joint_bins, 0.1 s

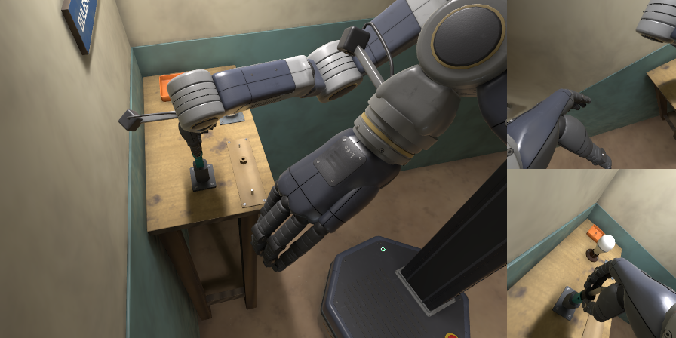R joints 27 48 -41 63 -7 -111 99, 547 -372 117, 0 0 -100, -17 -99 0, 17, tips 14 29 124, 24 60 125, 6 62 125, -10 43 56, -22 42 51. L joints 6 82 -78 93 45 -98 79, 492 -50 274, 0 0 -100, -100 0 0, 96, tips 15 12 123, 21 -106 124, 4 -106 125, -13 -107 122, -28 -104 102. Torso joints 691. Base. Camera 628 101 619, -26 -57 -78, -91 42 0

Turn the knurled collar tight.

142 120 119 147 128 142 99 49 128 126 128 128 130 128 128 130 128 128 128 128 128 128 128 128 128 128 128 128 128 128 255 128 128 128 128 128 128 128 128 128 128 128 128 128 128 128 128 128 128 128
